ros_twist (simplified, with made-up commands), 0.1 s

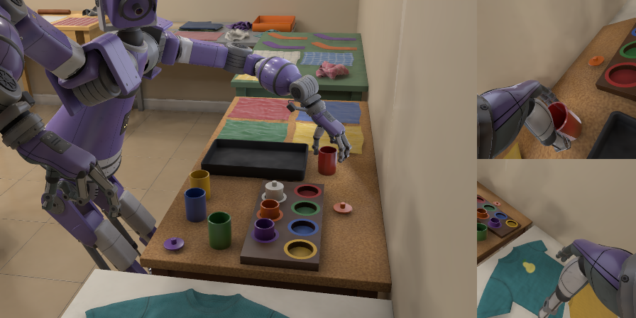R 228 -637 1119, 0 0 -100, 100 0 0, 96, tips 15 -12 123, 24 105 124, 6 106 125, -10 40 66. L 639 154 862, 0 0 -100, -90 43 0, 72, tips 15 -3 124, 24 -90 125, 6 -90 125, -10 -41 66. Base. Camera 613 -1281 1541, -16 88 -44, 99 17 -2

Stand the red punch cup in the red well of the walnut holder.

right_twist: {linear: {x: 0.000, y: 0.000, z: 0.000}, angular: {x: 0.00, y: 0.00, z: 0.00}}
right_gripper: {position: 0.096}
right_thumb: {thumb_x: 0.000, thumb_y: 0.000, thumb_z: 0.000}
right_index: {index_x: 0.000, index_y: 0.000, index_z: 0.000}
right_middle: {middle_x: 0.000, middle_y: 0.000, middle_z: 0.000}
right_ring: {ring_x: 0.000, ring_y: 0.000, ring_z: 0.000}
left_twist: {linear: {x: -0.001, y: -0.005, z: -0.009}, angular: {x: 0.00, y: 0.00, z: 0.00}}
left_gripper: {position: 0.072}
left_thumb: {thumb_x: 0.000, thumb_y: 0.000, thumb_z: 0.000}
left_index: {index_x: 0.000, index_y: 0.000, index_z: 0.000}
left_middle: {middle_x: 0.000, middle_y: 0.000, middle_z: 0.000}
left_ring: {ring_x: 0.000, ring_y: 0.000, ring_z: 0.000}
cmd_vel: {linear: {x: 0.000, y: 0.000}, angular: {z: 0.00}}
